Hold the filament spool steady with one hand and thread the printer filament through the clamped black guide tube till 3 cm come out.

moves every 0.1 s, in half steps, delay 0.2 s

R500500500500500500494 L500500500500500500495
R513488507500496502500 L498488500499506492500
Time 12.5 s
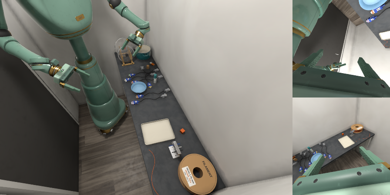C552 R412633375587548487488496401110e304586417 L460642464445555437576502435110e436585538

R533472517500490504495 L494470498499516482494
R548462522498488504500 L492460499498522474500
R552460524498486504494 L492458497498524472495
R554460524500486504500 L494460496498524472500
R552462524500486504495 L494462496496524472494
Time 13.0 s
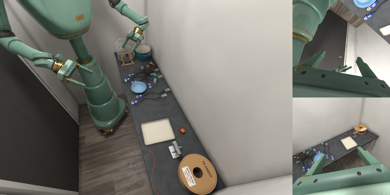C552 R420627379586550493495495400093e308588417 L459636464446562443567490426094e436585541

R550464524498486504500 L494464496496524474500
R550464526498484504494 L494464496498524474495
R552466524500484504500 L494464496498524472500
R552468524500486504494 L494466496498524472494
R552470524500486504500 L494470496498524474500e506496498
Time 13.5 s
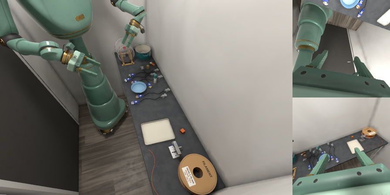C552 R436616386584554506511494401082e323591411 L457625463454576454541473413083e438583545

R550470524498486504495 L496470496498524474495e506498496
R550472526498486504500 L494472494498524472500
R550472526500484504494 L494472494498524472494
R550474526500484504500 L496472496498524472500
R550476524500486504495 L496476496498524472495
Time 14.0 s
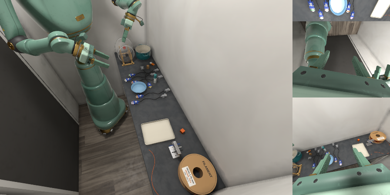C552 R449609393581557516523494403064e334592406 L456617462465585462515465408066e440582545

R552478524500486504500 L496478494498524474500
R550478524498486504494 L496478494498524474494
R550480524498486504500 L496478494498524472500
R550482524500484504494 L494480494498524472495e498502494
R550482524500484504500 L496480494496524472500
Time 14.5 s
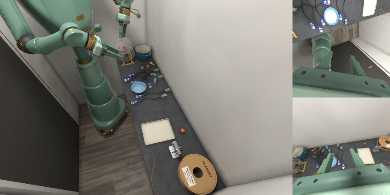C552 R463603399575560526536495407054e351590400 L455611460480592467484463408055e442580544

R548482526498486504495 L496482494496524472494
R550484526498486504500 L496484494498524472500
R550486524500486504494 L496484494498524472495
R550488524500486504500 L495486492498524472500
R550490524498486504494 L495488492498524472494
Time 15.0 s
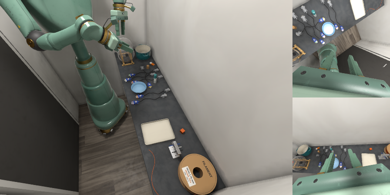C552 R478599407568564537551497414037e372582398 L454606458500594467452471417039e442581543

R548492524498486504500 L495490492498524472500
R548490524498486504495 L496490494498524472495
R548492524498486504500 L496490494498524472500
R550494524500486504494 L495492492498522474494
R550496524500486504500 L493494492498522472500
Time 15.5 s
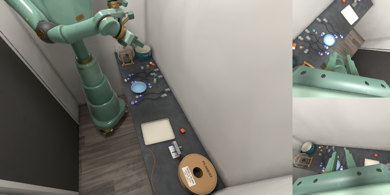C552 R490597413560566545561498421026e385574399 L453603457515592464431484430028e442581543

R550498522498486504500 L495496492496524472500
R535498517498490502500 L496498494496518480500
R515498509 L496498498499508492500
R502498500 L498498500500502498500
R498498496500500500500
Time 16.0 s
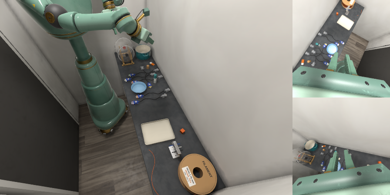C552 R502596419552568551570500428020e401559403 L452602455528587458417500444022e441581545

hold
hold
R500500502
B502498500
B504497500
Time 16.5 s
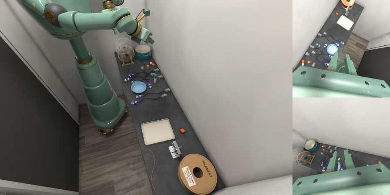C552 R502596419552568551570500428020e402559404 L452602455528587458417500444022e441581545

B505495500
B507494500
B509492500
B511490500
B512489500
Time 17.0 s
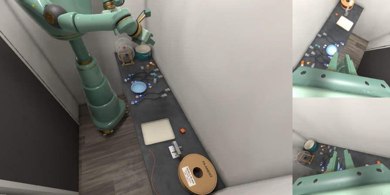C552 R503596415552568551570500428020e403559401 L453602451528587458417500444022e442581542

B514488500
L498500498 B515486501
B517485501
B519484500
B520482500
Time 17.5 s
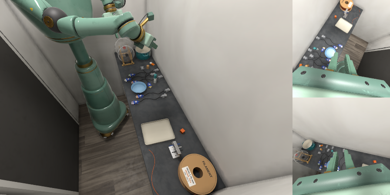C552 R506596406552568551570500428020e406559392 L456602442528587458417500444022e445581533

B521481500
B522480500
B523479500
B525478501
B526478501
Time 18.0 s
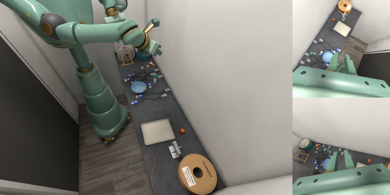C552 R512596392552568551570500428020e411559378 L461602428528587458417500444022e449581519

B526477500
B527476500
B528475501
B529474501
B529474500
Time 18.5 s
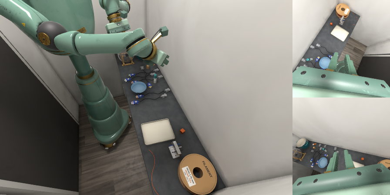C552 R518596374552568551570500429020e417559360 L468602410528587458417500444022e456581502

B529474500
B530473500
B530473500
B530474501
B530473501
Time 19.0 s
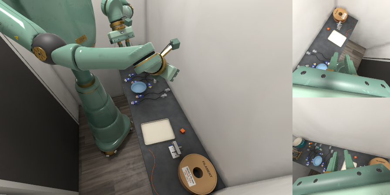C552 R525596354552568551570500429020e424559340 L475602390528587458417500444022e463581481

B530473500
B530474500
B529474501
B528475501
B528475500
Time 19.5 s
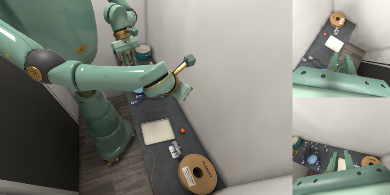C552 R533596333552568551570500429020e432559320 L483602369528587458417500444022e470581461

B528475500
B527476500
B526477500
B524478501
B523479501
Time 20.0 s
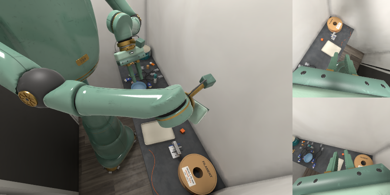C552 R540596313552568552570500429020e440559297 L490602348528587459417500444022e478581438

B523480500
B522481500
B520482500
B518484500
B517485500
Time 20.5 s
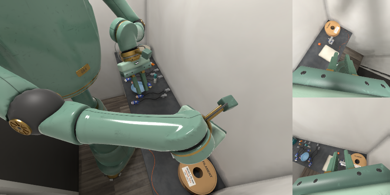C552 R546596298552568552570500429020e446559282 L496602333528587459417500444022e483581423

B516486501
B514487501
B512489500
B511491500
B509492500
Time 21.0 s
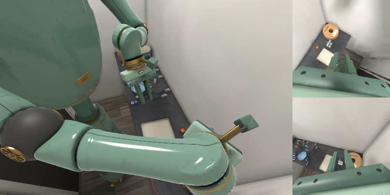C552 R550596288552568552571500429020e449559272 L499602323528587459417500444022e487581413

B507493500
B506495500
B504497500
B502498500
hold
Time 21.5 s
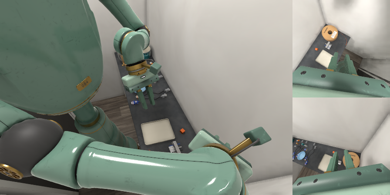C552 R551596283552568552571500429020e451559267 L501602318528587459417500444022e489581409

hold
hold
hold
hold
R500500500 L500500500
R498506500e500506502 L500506500e498506500
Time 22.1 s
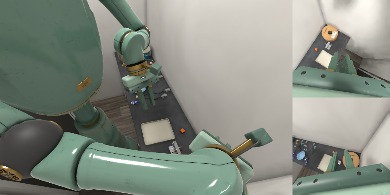C552 R551596283552568552571500429020e451559267 L501602318528587459417500444022e489581408

R498512500e500514502 L498512500e498516500
R498520500e500522502 L498518500e498524498
R500524500e500528502 L500526500e498530498
R500530500e500534502 L500532500e498536500
R500538500e500540502 L500538500e498540500
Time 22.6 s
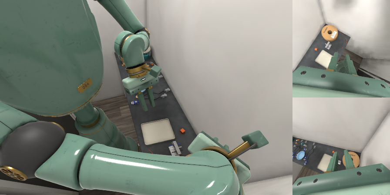C552 R551599283552568552571500429020e451561267 L501605318528587459417500444022e488584408

R500544500e500542504 L498542500e498542500
R500550500e500542504 L498548500e496544502
R500548500e500542504 L500548500e496544502
R500544500e500544502 L500546500e496544502
R498540500e500544500 L498542500e498544500
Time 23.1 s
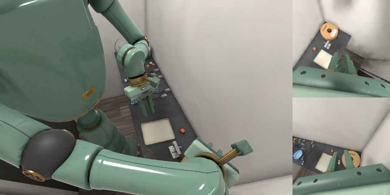C552 R551610283552568552571500429020e452572268 L501616318528587459417500444022e487595408

R498538500e500544500 L498538500e500542500
R500540500e500542500 L498538500e500542500
R500540500e500542502 L500540500e498544500
R500542500e500544502 L500542500e498544500
R498544500e500544502 L500544500e498544500
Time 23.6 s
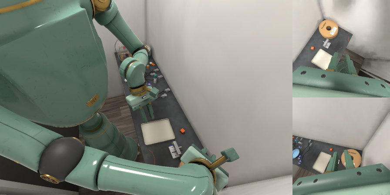C552 R551622283552568552571500429020e452584268 L501628318528587459417500444022e487607408

R498540500e500544500 L498542500e500542500
R500536500e500542500 L498538500e500542500
R500542500e500544500 L500540502e500542500
R500542502e500546500 L500540502e500544500
R498544502e500548500 L500542500e498544500
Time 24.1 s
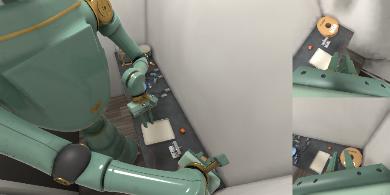C552 R551635283552568552571500429020e452598269 L501641318528587459417500443022e487621408

R498542500e500546500 L498542500e498544498
R500540498e500546500 L498540500e500544498
R500542500e500546500 L500542500e500544498
R500542500e500546500 L500542500e500544498
R498540500e500548500 L500540500e500544498
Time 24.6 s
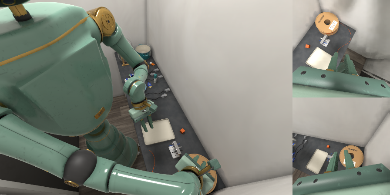C552 R551645283552568552571500429020e452608269 L501651318528587459417500443022e486631408

R498538500e500548500 L498538500e500544498
R500540500e500546500 L498542500e500544498
R500540500e500546498 L500542500e500544498
R500542502e500548498 L500540500e500544498
R498542500e500548500 L500542500e500544498
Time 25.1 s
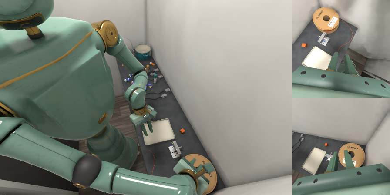C552 R551657283552568552571500429020e452621268 L501663318528587459417500444022e486643408

R498538500e500548500 L498540500e500544498
R500538500e500548498 L498538500e500544498
R500540500e502548498 L500540502e500546498
R500544500e500550498 L500542502e498546498
R498540500e500550498 L500540500e500546496
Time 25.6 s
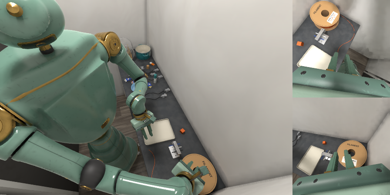C552 R551668283552568552571500429020e452634268 L501674318528587459417500444022e486654408

R498538500e500550498 L500540500e500546496
R500542500e500550498 L498542500e498546498
R500542500e502550498 L498542500e498546498
R498540500e500552498 L500540500e498546496
R498540500e500552498 L500540500e498546496
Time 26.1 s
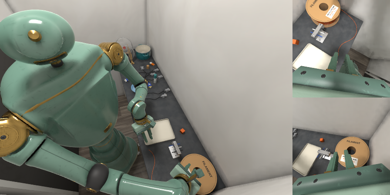C552 R551679283552568552571500429020e452648268 L501685318528587459418500443022e486667407

R500538500e502550498 L498536500e496548494
R500530500e502550496 L500530500e495548492
R500524500e502544496 L500524500e497544490
R500516502e502530498 L498518500e496532494
R500508502e500516498 L500512500e492518497
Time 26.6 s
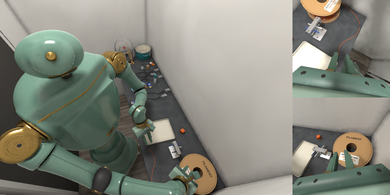C552 R551690283552568552571500429020e452662267 L501695318528587459417500443022e485680406

Le492508499
L498502500
hold
hold
hold
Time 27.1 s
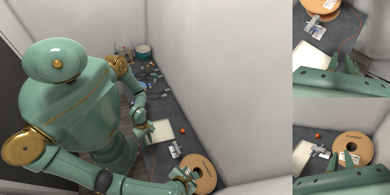C552 R551692283552568552571500429020e452666266 L501698318528587459418500443022e484685405

R502510498 L509518489513502507500
R504520496500502500500 L520534476525504516497
R506526494 L524538472529504518500
R506528496 L520540478529504518500
R504526498 L515542485529504518500
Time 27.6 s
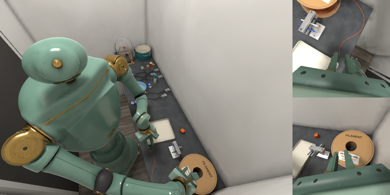C552 R552695282552568551570500429020e452666266 L504703315521593469417500445019e485685398

R504528498 L511542489529504518497
R502532496 L507544491529504518500
R502532498 L506546496527504516500
R500532500 L504546496517504509500
R500532500 L502546498
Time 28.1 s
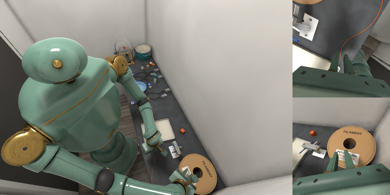C552 R553703281552568551570500429020e453665267 L507715311503600495414500448016e490683382

R500528500 L502538500
R500522500 L500528500
R498518500 L500518500
R498514500 L500512500
L500512500
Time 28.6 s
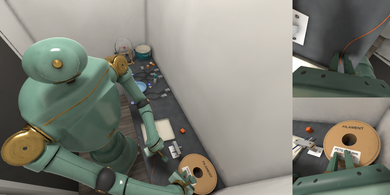C552 R554710281552568551570500429020e454665268 L508725311500600500414500450016e489683379

R500512500
hold
hold
R498510498 L500506502
R500508498 L500502502500498500484
L500500500
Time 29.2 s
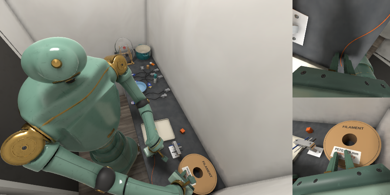C552 R553710281553567552570500428020e454665268 L508725311500600500414500450016e489683380

hold
R498508500
L500498500500504500500
L500486500502516500500
L500472500502530500500
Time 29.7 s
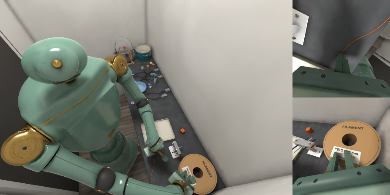C552 R554710281553568552570500428020e454665268 L508725311500600500414500449000e489683380

L502466498502536500500
L504466496502538500500
L504468494504538500500
R500500500500500500500 L500502500500500500500
L502498498
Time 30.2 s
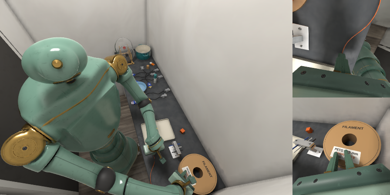C552 R554710281553568552570500428020e454665268 L508718310501600501405501470000e493681379

hold
hold
hold
hold
hold
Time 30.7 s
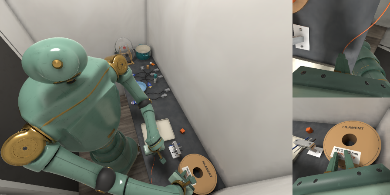C552 R554710281553568552570500429020e454665268 L508718310500600501405501470000e493681378

hold
hold
hold
hold
hold
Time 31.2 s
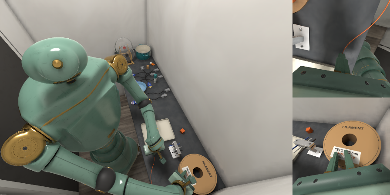C552 R554710281553568552570500429020e454665268 L508718310500600501405501470000e493681378

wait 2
Le519490509
Le549472516
Le568458519
Le571450514
Le567446511
L502500502e561442505
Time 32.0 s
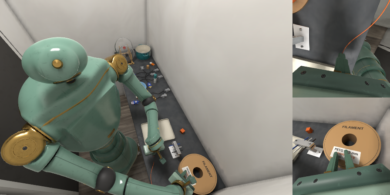C552 R554710281553568552570500428020e454665268 L508718310501600501405501470000e501676381

Le556438502
Le552436496
Le544442493
hold
hold
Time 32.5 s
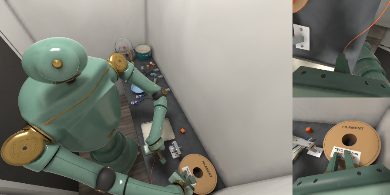C552 R554710281553568552570500428020e454665268 L508719310501600501405501470000e517660381

L500498500
hold
hold
hold
R498504500 L500490500500516498500
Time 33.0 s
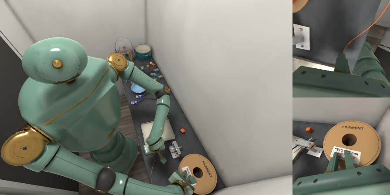C552 R554710281553568552570500428020e454665268 L508718310500600501405501470000e520656381

R498506498498500502500 L500478500502530498500
L502474498502536500500
L504476496502536500500
L504478494504536500500
L504478494504536498500
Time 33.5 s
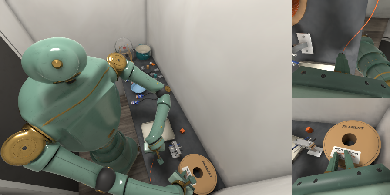C552 R554710281552568551570500428020e454665268 L508714310501600501400502491000e521654380

L507478491502534498500
L507480491502534500500
L507480491504536500500
L509482491504536500500
L511484491502536500500
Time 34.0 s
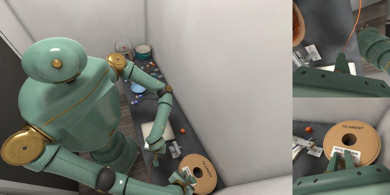C552 R554710281552568551570500428020e454665268 L510708308503600503403503524000e523650377

L511484491502534498500
L511486491502534498500
L513488491502536500500
L515488491504536500500
L515490493504536498500
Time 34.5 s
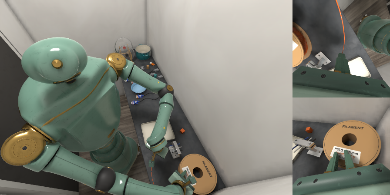C552 R554710281552568551570500428020e454665268 L513704306506600504417503555000e524648375

L515492493502536498500
L515494493502534500500
L518496495502534500500
L520498496502536498500
L520500498502536498500
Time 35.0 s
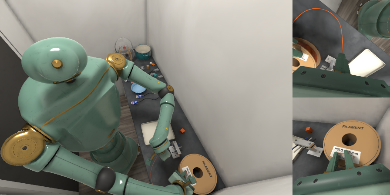C552 R554710281552568551570500428020e454665268 L517702304508600504442501582000e524646373

L520502500502536500500
L522504502502534500500
L520506504502532498500
L512504503502520498500
hold
